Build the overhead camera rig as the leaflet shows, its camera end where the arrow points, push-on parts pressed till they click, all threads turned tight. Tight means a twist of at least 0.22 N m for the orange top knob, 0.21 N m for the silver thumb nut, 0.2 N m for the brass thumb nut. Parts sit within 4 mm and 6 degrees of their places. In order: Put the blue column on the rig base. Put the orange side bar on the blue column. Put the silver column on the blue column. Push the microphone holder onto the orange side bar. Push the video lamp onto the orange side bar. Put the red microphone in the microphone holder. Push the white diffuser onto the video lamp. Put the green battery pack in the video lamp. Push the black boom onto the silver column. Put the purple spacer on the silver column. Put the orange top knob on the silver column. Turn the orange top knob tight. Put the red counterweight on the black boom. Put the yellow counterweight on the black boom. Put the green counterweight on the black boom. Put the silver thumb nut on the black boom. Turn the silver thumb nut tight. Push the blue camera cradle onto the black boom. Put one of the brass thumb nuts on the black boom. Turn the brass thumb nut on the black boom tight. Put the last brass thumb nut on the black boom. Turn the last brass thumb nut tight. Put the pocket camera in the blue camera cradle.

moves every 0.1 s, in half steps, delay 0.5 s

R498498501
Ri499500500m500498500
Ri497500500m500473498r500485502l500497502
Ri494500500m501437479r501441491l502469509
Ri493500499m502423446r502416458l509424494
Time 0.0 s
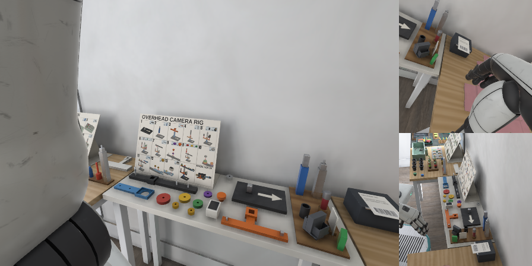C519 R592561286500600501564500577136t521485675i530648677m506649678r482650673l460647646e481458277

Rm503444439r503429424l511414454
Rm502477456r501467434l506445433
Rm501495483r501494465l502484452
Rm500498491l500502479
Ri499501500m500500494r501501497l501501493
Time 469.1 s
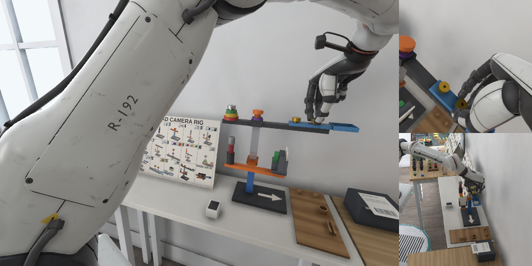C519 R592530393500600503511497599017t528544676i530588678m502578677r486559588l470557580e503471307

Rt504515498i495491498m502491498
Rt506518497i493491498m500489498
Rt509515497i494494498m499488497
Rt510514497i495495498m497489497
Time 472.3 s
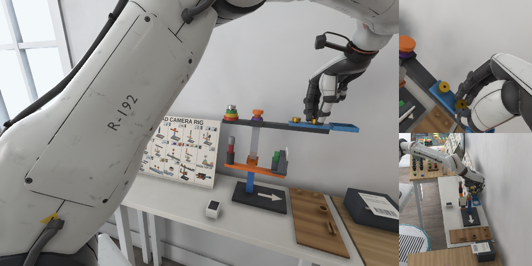C519 R592530393500600503511497599014t521547677i536582679m510581677r486559588l470557580e503471307

Rt501496500i502503500m495503501
R497498500t498497500i504501500m497505501
Rt493497500i507497500m503507501
Rt487499500i510492500m508509500
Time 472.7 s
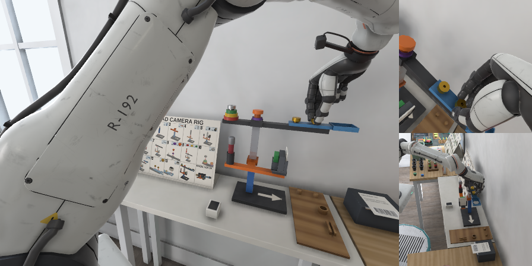C519 R592530392500600503511497599012t528547677i529586678m506576677r486559588l470557580e503471307

Rt486501500i509490500m511509500
Rt491504499i504491499m508504499
Rt498510499i498492499m504496499
Rt504516498i493491498m501490498
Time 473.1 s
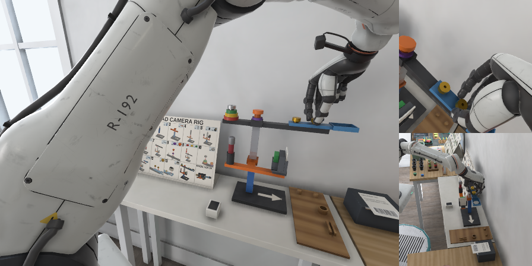C519 R592530393500600503511497599019t528544676i531589678m501579678r486559588l470557580e503471307

Rt506517497i493492498m500489498
Rt509514497i495495498m499489497
Rt510514496m497489496
Rt510514496i495496497m496489496
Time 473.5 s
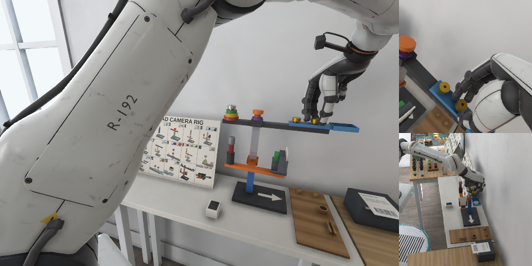C519 R592530393500600504511497599019t513544676i543578678m512589678r486559588l470557580e503471307

Rt510515495i494495497m495489496
Rt509516495i493495496m496489496
Rt509516495i494494497m496488497
Rt508517495i494493497m497488497
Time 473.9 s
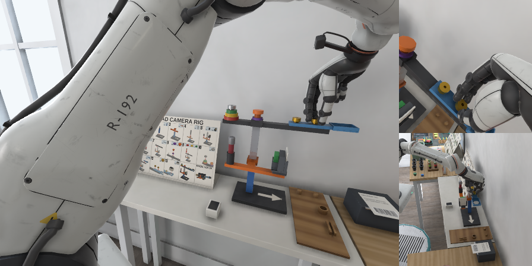C519 R592530393500600504511496599011t514548676i538576678m514585678r486559588l470557580e503471307

Ri495492497
Rm499490497
Rt502500499i499502499m497500500
Rt502497499i501504499m495502500
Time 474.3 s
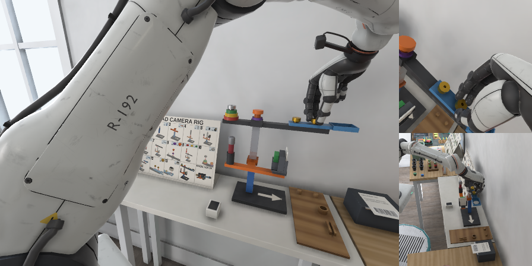C519 R592530393500600503511497599014t520547677i535582678m510582678r486559588l470557580e503471307

Rt501497499i503503499m496504500
Rt496497500i506499500m500507501
Rt489499500i509494500m506509500
Rt485500500i510490500m510509500
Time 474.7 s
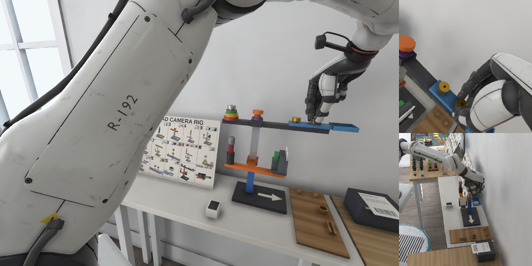C519 R592530393500600503511497599013t527546677i530585679m506576678r486559588l470557580e503471307

Rt488503500i506490500m509506500
Rt496507499i500492499m506499499
Rt503514498i495492498m503492498
Rt506517497i493491497m501489497
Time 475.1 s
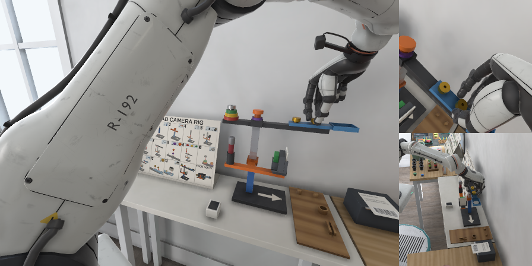C519 R592530393500600504511497599021t526543676i534588678m502582678r486559588l470557580e503471307

Rt509514497i495494498m499489497
Rt509514497i495495498
Ri495495498m496489497
Rt510515496i494495498m495489497
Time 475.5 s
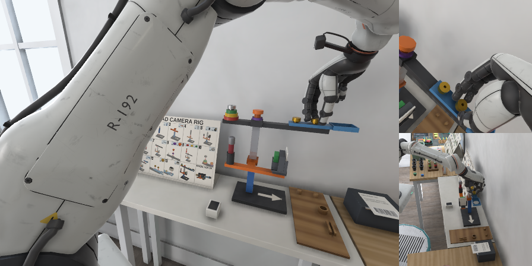C519 R592530393500600504511496599016t513545676i542577678m512588678r486559588l470557580e503471307

Rt510515495i494495497m495488496
Rt510516495i494495497m496488496
Rt509517494i494494496m496488496
Rt508518495i494493497m497488497
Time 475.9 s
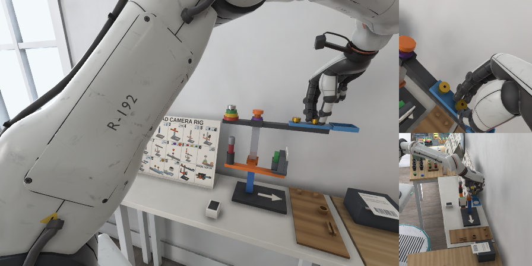C519 R592530393500600504511497599012t515548676i538577678m514585678r486559588l470557580e503471307

Rm498489497
Rt504501499i498500499m498498500
Rt502498499i501502498m496502500
Rt502497499i502503498m496503500
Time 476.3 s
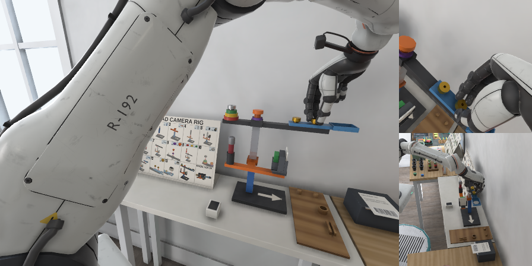C519 R592530393500600504511497599014t520546677i534582679m509582678r486559588l470557580e503471307

Rt498498500i505500500m498505501
Rt492498500i508496500m504508500
R499498498t486500500i510491500m509510500
Rt486501500i508490500m510508500
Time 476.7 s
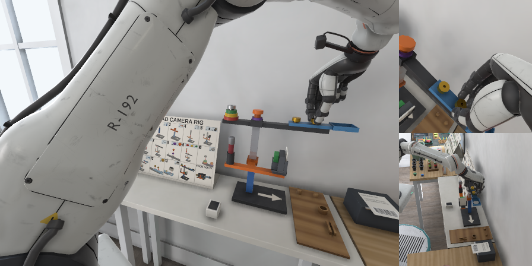C519 R592530393500600503511497599014t527546677i529586679m505576677r486559588l470557580e503471307

Rt492505500i503492500m507502500
Rt500511499i497492499m504495499
Rt505517497i493491497m501490497
Rt509516497i494494498m499488496
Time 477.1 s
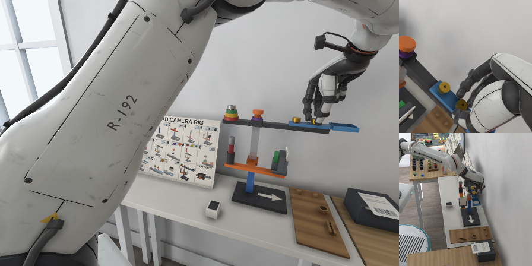C519 R592530393500600504511497599020t525543676i535587678m502582678r486559588l470557580e503471307

hold
Rt510514497i495495498m497489497
Rt510515496i495495498m496489497
Rt511515495i494496497m495488496
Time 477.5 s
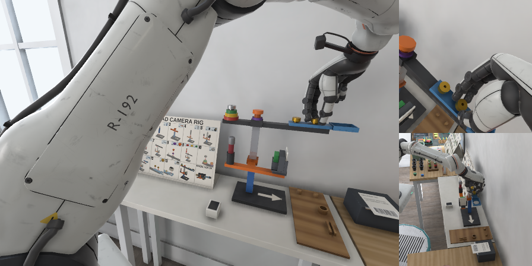C519 R592530393500600504511497599014t513546676i542576678m513587678r486559588l470557580e503471307

Rt511516495i494495497m496488496
Rt510517494i493494496m496487496
Rt508518495i494493497m497488497
Rt506518494i495492496m498489497
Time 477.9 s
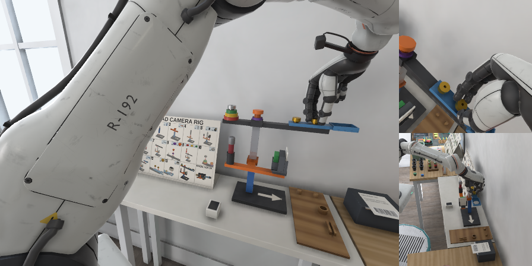C519 R592530393500600503511497599013t515547677i538578678m513585678r486559588l470557580e503471307

Rt503502500i498499499m498499501
Rt502499500i500501499m497502501
Rt501497499i501503499m495503500
Rt499497499i503501499m497504500
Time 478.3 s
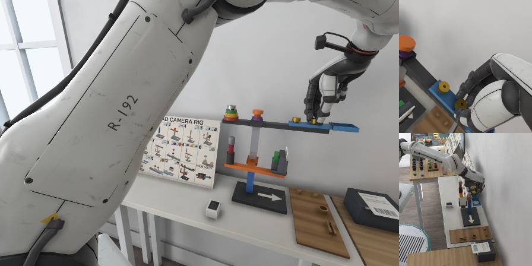C519 R592530393500600503511497599015t524546677i532585679m507579677r486559588l470557580e503471307

Rt494498500i506498500m501506500
Rt488499500i510493500m507509500
Rt486501500i509490500m510509500
Rt490503500i505491500m509505500
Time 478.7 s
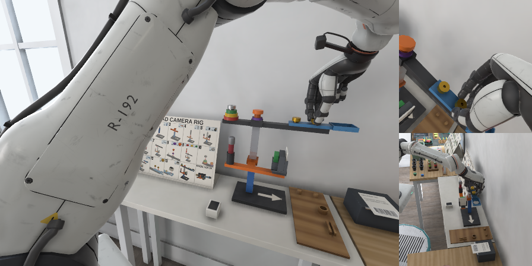C519 R592530393500600504511497599016t528545677i530587678m504577678r486559588l470557580e503471307

Rt497508499i499492499m505498499
Rt503515498i494491498m502491498
Rt506518496i493491497m500489497
Rt509515497i494494498m499489497
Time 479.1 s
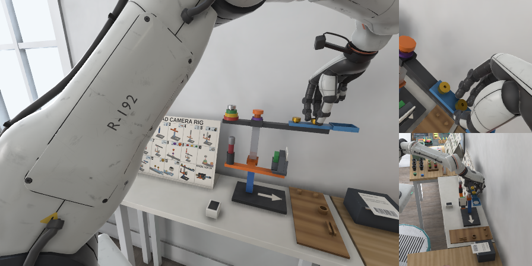C519 R592530393500600504511497599021t520543676i539584678m506585678r486559588l470557580e503471307

Ri495494498
Rt510515496i495494498m496489497
Rt509516495i495494497m495490497
Rt509517495i494494497m495489497
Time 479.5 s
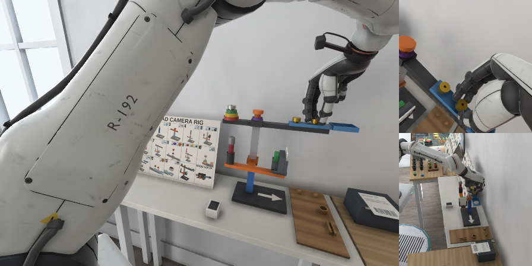C519 R592530393500600504511497599013t513547676i540577678m514586677r486559588l470557580e503471307

Rt508517495i494494496m496489497
Rt507518495i494493496m497489497
Rt505518494i494492496m498490497
Rt504518494i495492496m499491497
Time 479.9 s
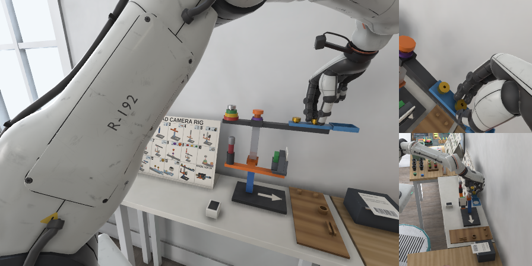C519 R592530393500600504511497599014t518546677i537580679m512583678r486559588l470557580e503471307

Rt501500499i499501499m497500500
Rt501497499i502503499m495503500
Rt500496500m495504501
Rt496497500i505500500m499506501
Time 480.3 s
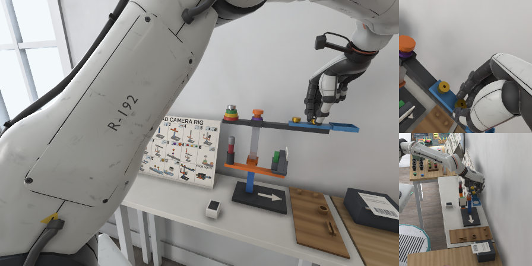C519 R592530393500600504511497599013t525546677i533584678m507578678r486559588l470557580e503471307

Rt490498500i508495500m505508500
Rt485500500i510491500m510510500
Rt487501500i508490500m510508500
Rt494506500i502492500m507501500
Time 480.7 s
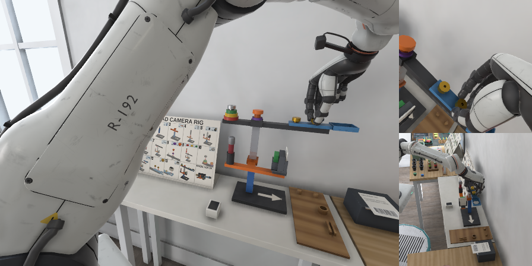C519 R592530393500600503511497599016t529545676i530588677m502577677r486559588l470557580e503471307

Rt502512498i496492498m503493498
Rt506517496i493491497m501489497
Rt509515497i494494498m499489497
Rm498490497
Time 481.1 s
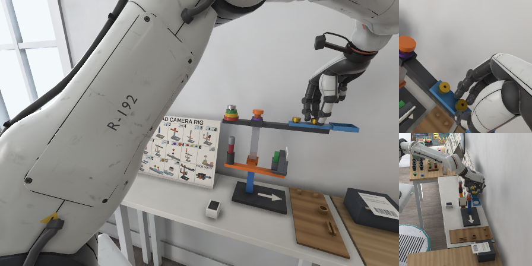C519 R592530393500600504511497599020t516543676i541582678m508587678r486559588l470557580e503471307

Rt509514497i495495498m496490497
Rt509515496i495495498m496490497
Rt509515495i494495497m495489497
Rt509516495i494495497m496489497
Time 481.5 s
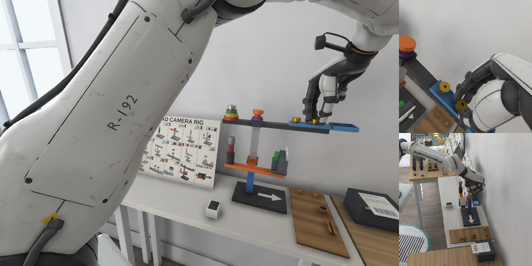C519 R592530393500600503511497599011t513548676i540576677m514585677r486559588l470557580e503471307

Rt509517494i493494496m496488496
Rm497489497
Rt506518495i495492497m498489497
Rt503501499i498500499m498498500
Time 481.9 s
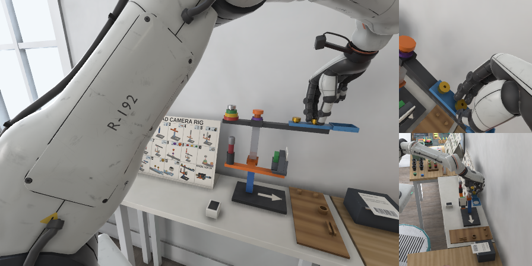C519 R592530393500600504511497599013t518547677i537580679m512583678r486559588l470557580e503471307

Rt502499499i500503499m496501500
Rt502497499i502503499m495503500
Rt499498500i504501500m498505501
Rt493498500i507497500m503507500
